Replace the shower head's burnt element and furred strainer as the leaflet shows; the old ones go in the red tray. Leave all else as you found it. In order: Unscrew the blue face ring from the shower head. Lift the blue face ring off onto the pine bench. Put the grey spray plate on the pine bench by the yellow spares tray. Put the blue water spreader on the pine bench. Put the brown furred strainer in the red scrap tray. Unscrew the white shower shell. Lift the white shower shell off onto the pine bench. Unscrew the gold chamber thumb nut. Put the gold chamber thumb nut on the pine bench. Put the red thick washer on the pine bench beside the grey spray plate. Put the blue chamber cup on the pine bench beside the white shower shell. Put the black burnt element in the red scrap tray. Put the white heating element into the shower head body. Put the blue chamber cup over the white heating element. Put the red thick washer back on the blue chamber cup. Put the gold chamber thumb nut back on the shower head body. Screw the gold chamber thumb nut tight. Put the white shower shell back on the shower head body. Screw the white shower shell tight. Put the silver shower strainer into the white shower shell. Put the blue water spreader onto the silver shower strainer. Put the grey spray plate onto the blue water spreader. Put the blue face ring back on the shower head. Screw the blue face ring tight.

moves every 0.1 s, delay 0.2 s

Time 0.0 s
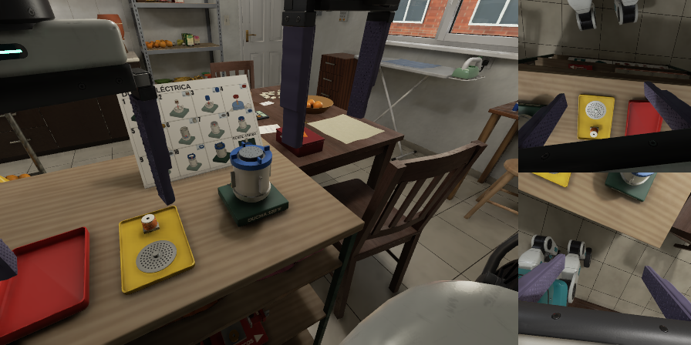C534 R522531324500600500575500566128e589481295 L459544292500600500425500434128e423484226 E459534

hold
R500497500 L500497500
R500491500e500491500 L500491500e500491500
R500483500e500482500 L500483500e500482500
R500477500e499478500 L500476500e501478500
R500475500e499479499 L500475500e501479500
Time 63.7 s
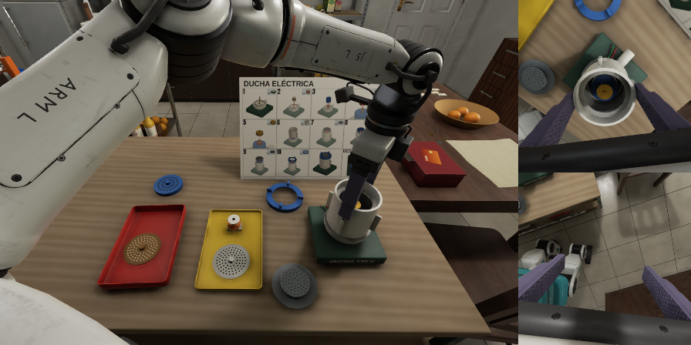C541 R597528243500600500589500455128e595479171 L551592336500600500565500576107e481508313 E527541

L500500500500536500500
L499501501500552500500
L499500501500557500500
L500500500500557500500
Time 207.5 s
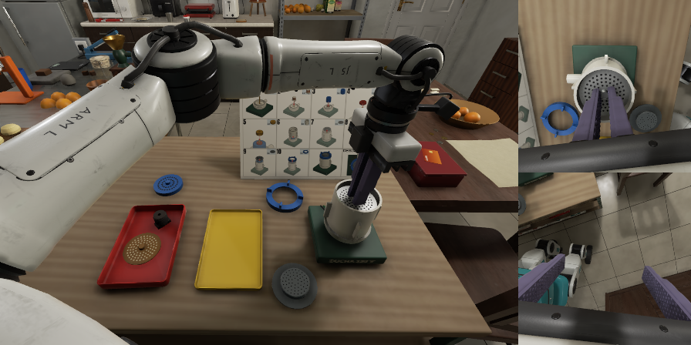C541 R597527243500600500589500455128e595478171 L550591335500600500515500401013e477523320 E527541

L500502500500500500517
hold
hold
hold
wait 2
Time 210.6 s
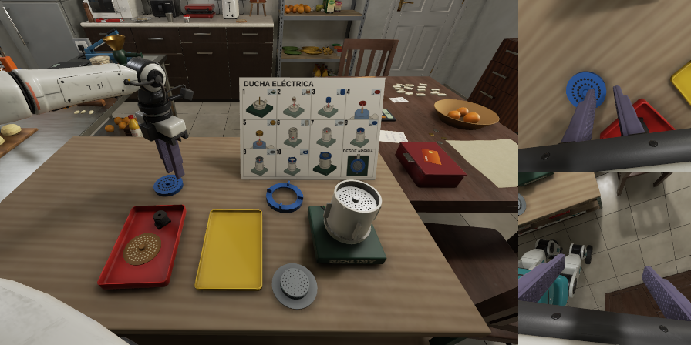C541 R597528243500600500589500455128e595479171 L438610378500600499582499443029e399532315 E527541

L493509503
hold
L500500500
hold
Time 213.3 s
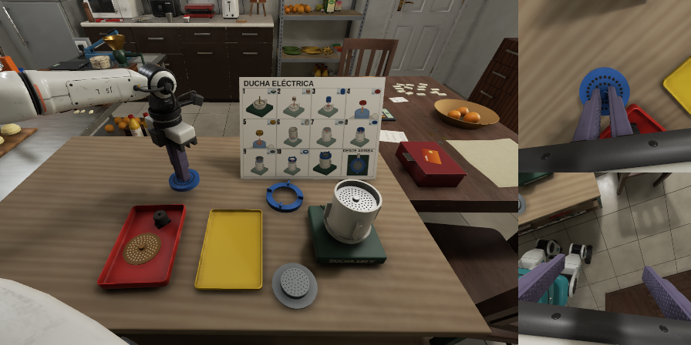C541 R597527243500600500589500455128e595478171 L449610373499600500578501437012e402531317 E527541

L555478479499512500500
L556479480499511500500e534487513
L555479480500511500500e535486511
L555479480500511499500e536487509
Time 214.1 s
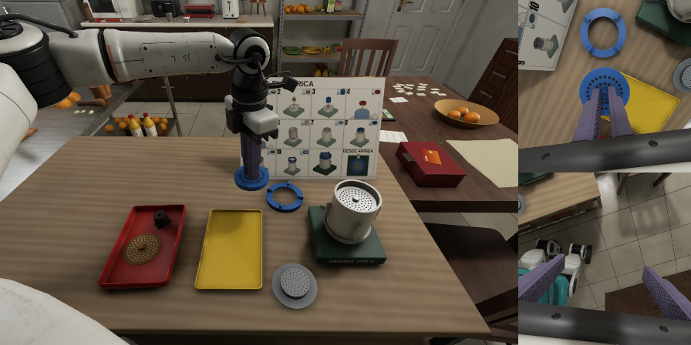C541 R597528243500600500589500455128e595479171 L498591355500600500552500414012e429521326 E527541

L556481479500511499500
L556484479500511500500
L556489479500511500500
L554495480500511499500
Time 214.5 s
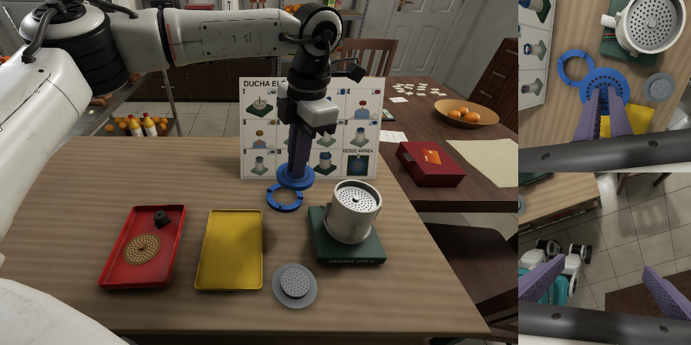C541 R597528243500600500589500455128e595479171 L522582346500600500536500407012e450517326 E527541

L546502483500510499500
L533510488501508499500
L519512494501505499500
L508507499
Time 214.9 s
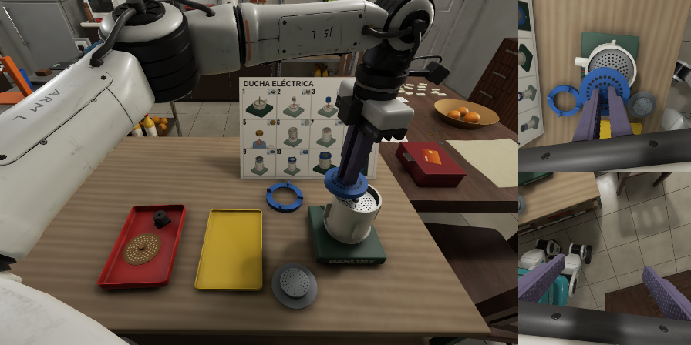C541 R597528243500600500589500455128e595479171 L545580337499600499520499402012e473517321 E527541

hold
hold
hold
L499500499
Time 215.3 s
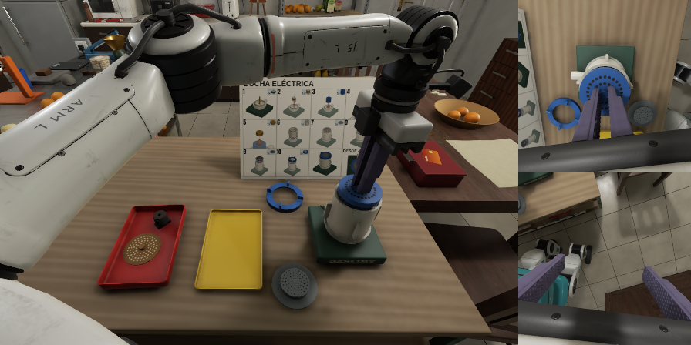C541 R597528243500600500589500455128e595479171 L551583336500600500516500401012e477519319 E527541

L498501499
L498505500
L499509500
L500507500
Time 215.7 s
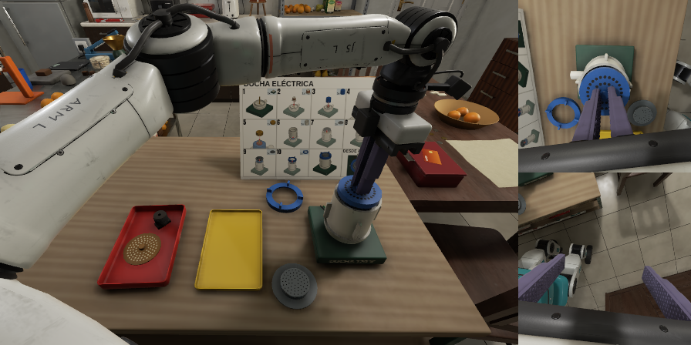C541 R597528243500600500589500455128e595479171 L550583336500600500516500401012e477519319 E527541

L500503500
hold
hold
hold
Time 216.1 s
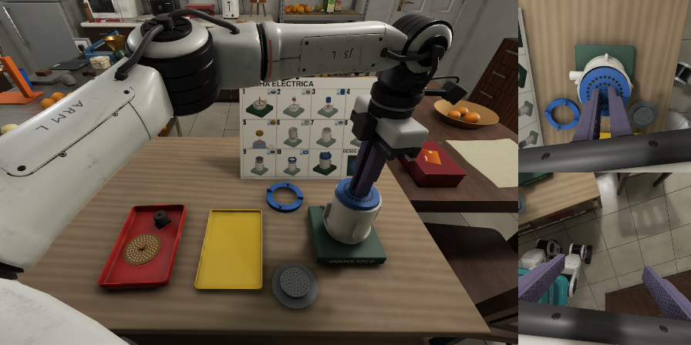C541 R597528243500600500589500455128e595479171 L550585336500600500516500401013e477520320 E527541

L500501501
L499501502
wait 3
L498501501
L498501500
L499501500
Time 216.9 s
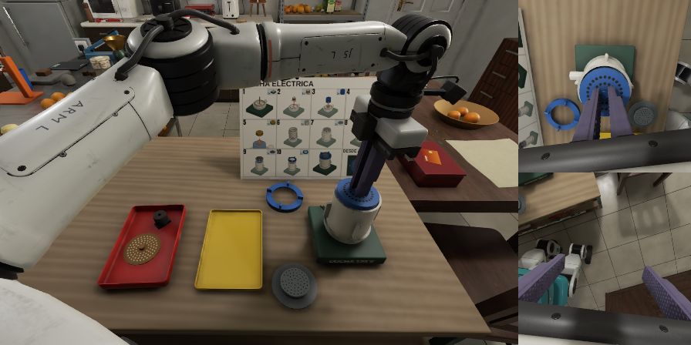C541 R597528243500600500589500455128e595479171 L550585336500600500516500401012e477520320 E527541

hold
L500501500
hold
L501501500
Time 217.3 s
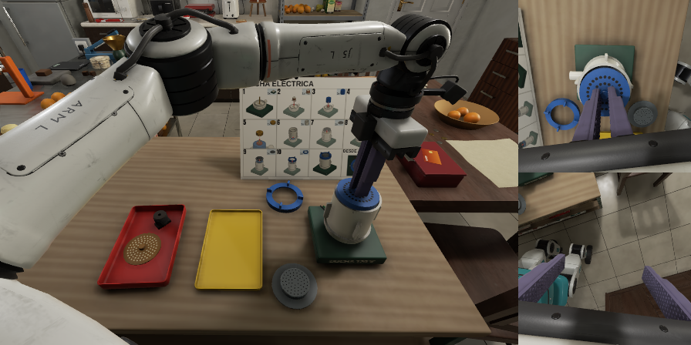C541 R597528243500600500589500455128e595479171 L550585336500600500516500401012e476520320 E527541

hold
L501501501
hold
L501501502
L500501502
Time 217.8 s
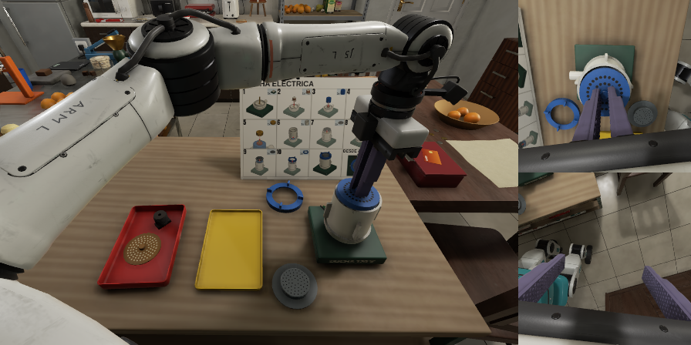C541 R597528243500600500589500455128e595479171 L550585336500600500516500401012e477520320 E527541

hold
L499501501
hold
L499501500
hold
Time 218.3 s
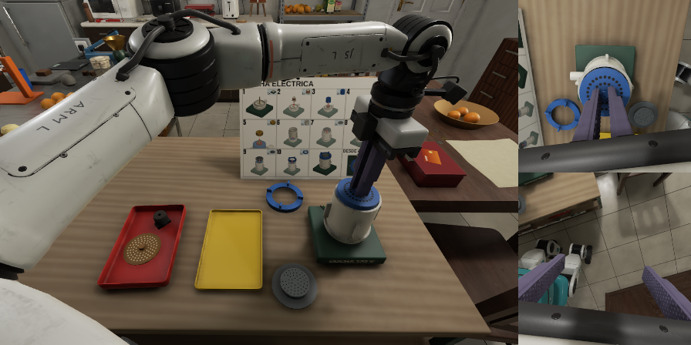C541 R597528243500600500589500455128e595479171 L550585336500600500515500401012e477520320 E527541

hold
hold
L500502500
hold
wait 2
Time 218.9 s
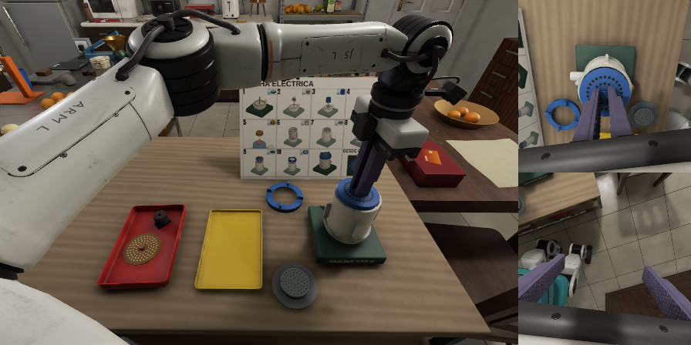C541 R597528243500600500589500455128e595479171 L550585336500600500516500401013e477520320 E527541

L500508500
L500513500
L499512501
L499511501
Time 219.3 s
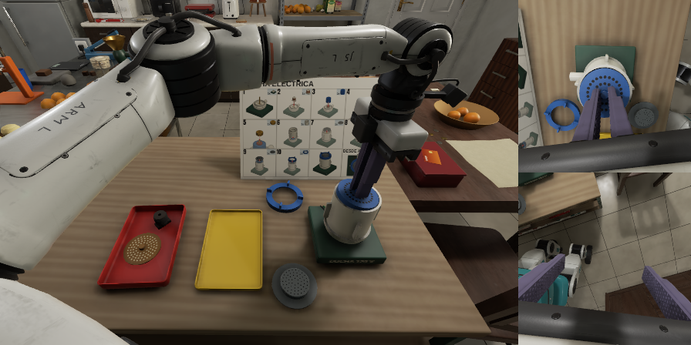C541 R597528243500600500589500455128e595479171 L551586336500600501516501401013e477521320 E527541

hold
hold
L499504501498500498500e495498502
L500498501498500496500e490497504
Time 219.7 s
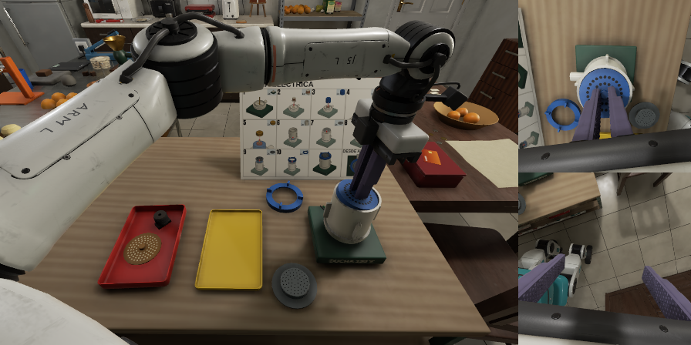C541 R597528243500600500589500455128e595479171 L551587336499600502515502401013e478521320 E527541

L500494501500500491500
L500492500502500487500
L499493499502500490500
hold
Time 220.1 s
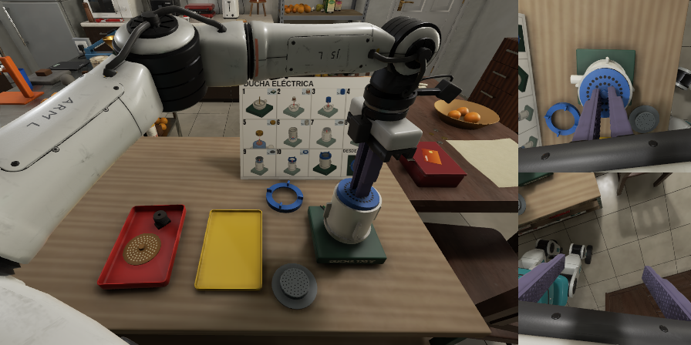C541 R597528243500600500589500455128e595479170 L550585336508600501515500401013e473520321 E527541

L501499500
hold
hold
L501500499500500499500
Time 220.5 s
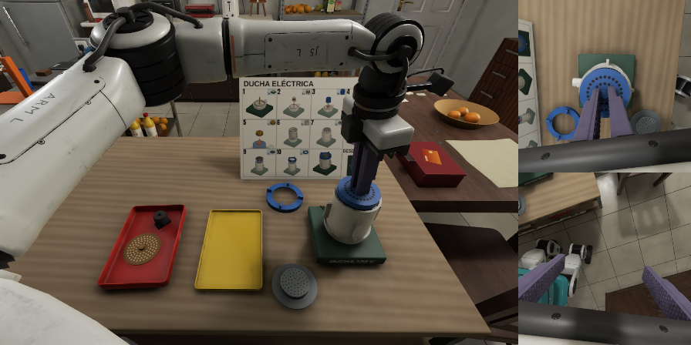C541 R597528243500600500589500455128e595479171 L550584336514599502515500401013e466519324 E527541

hold
L501503500500500499500
L501506500
hold
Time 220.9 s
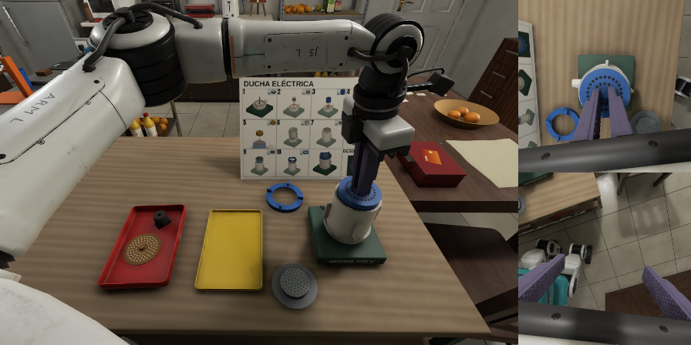C541 R597528243500600500589500455128e595479171 L551584336515599503515500401013e466519324 E527541

hold
hold
L499502500
L498502499
hold
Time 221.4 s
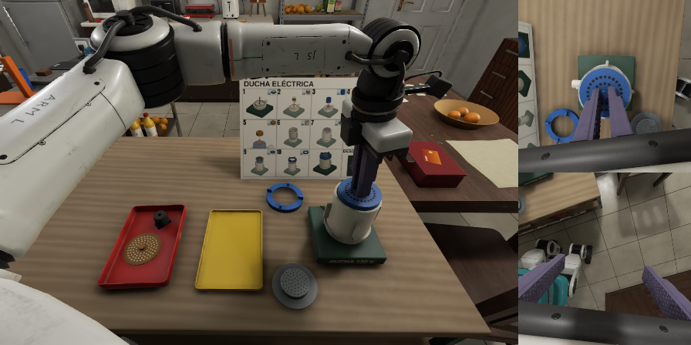C541 R597528243500600500589500455128e595479171 L551585336516599503515500401012e466520324 E527541

L499502500
hold
hold
L501500500
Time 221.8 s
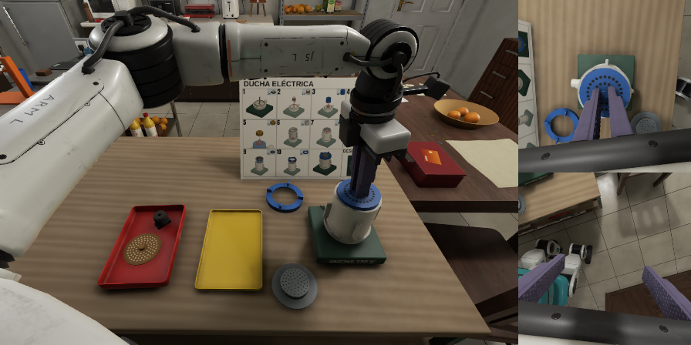C541 R597528243500600500589500455128e595479171 L550586335516599502515500401012e465520324 E527541

hold
hold
L500506500
L500511500
L500509500
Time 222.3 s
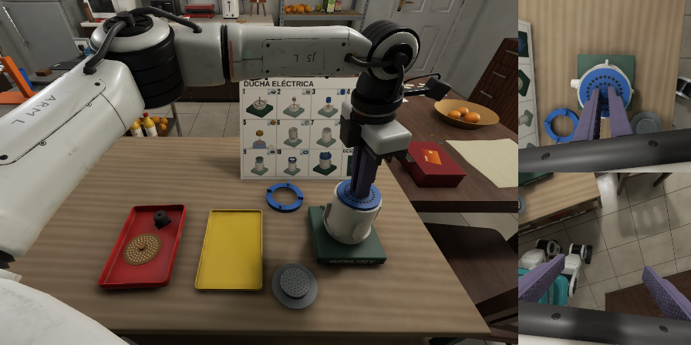C541 R597528243500600500589500455128e595479171 L551586336516599503515500401012e466520324 E527541

hold
hold
L500501500500500500538
hold
hold
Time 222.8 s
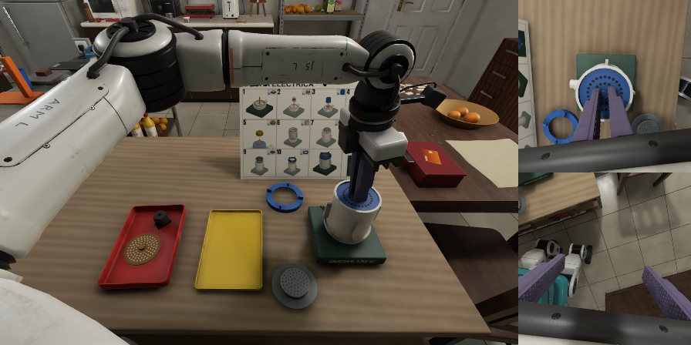C541 R597528243500600500589500455128e595479171 L551589336516599503515500401013e465522325 E527541

hold
hold
hold
L500499500
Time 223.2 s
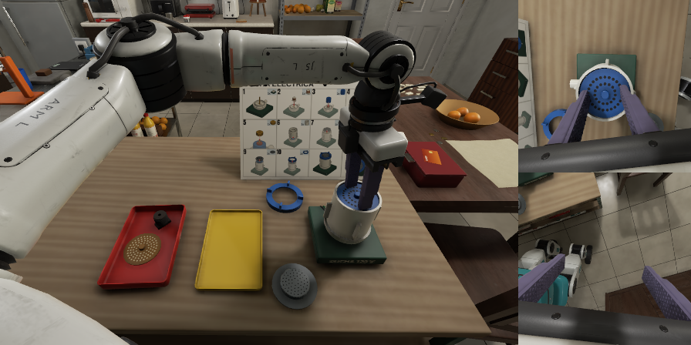C541 R597528243500600500589500455128e595479171 L551589336516599503516500401050e466522324 E527541

L500495500
L499489499
L491484493500504501500
L482484484501508502500
L471491474501510503500
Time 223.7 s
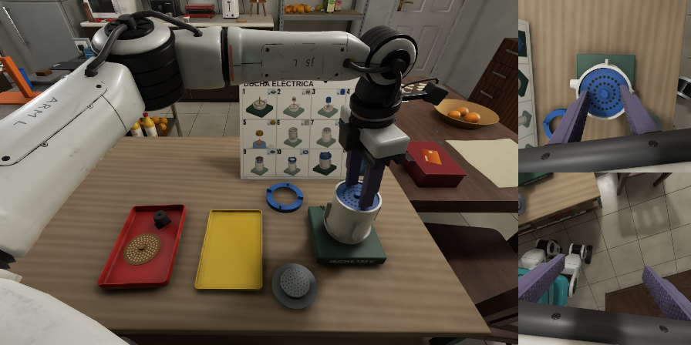C541 R597528243500600500589500455128e595479171 L550587335516599503515500401051e465521324 E527541

L463500466501512504500
L460513464500514505500e472498504
L462524466500514505500e478502503
L468535471500514505500
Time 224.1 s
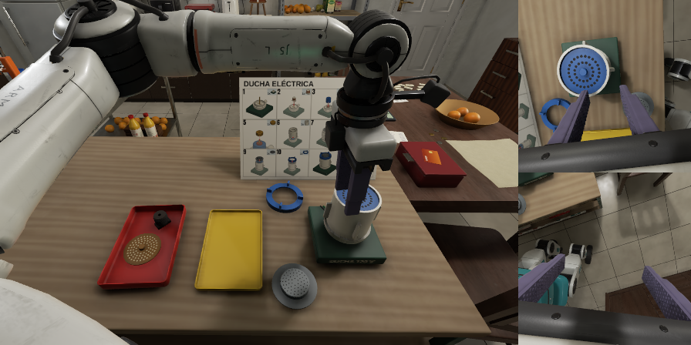C541 R597528243500600500589500455128e595479171 L539583325512599503501503400051e455517326 E527541

L473543476499514505500
L478547480499514505500
L481547483499513504500
L486542487499511504500
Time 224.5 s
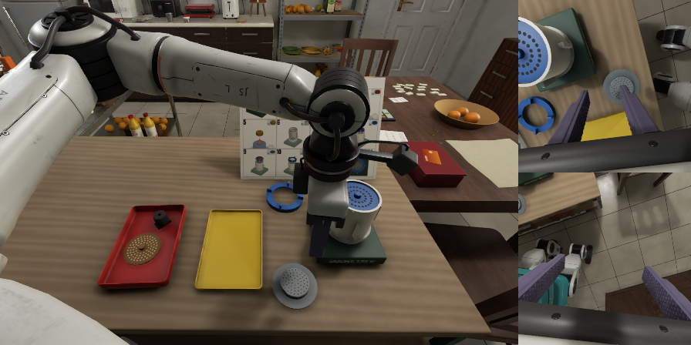C541 R597528243500600500589500455128e595479171 L524597312506600501479503402051e448521327 E527541

L491533492500509503500
L496518496
hold
L500500500499500500500
